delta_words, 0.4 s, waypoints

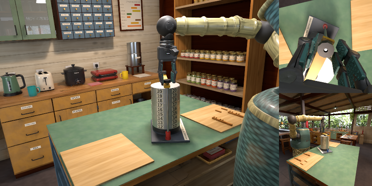R 117 203 933, -1 100 0, -100 -1 -6, 41. Camera 529, -2 27 96, 100 6 0

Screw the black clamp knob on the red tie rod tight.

R left 1 down 1 away 1 ccw 37
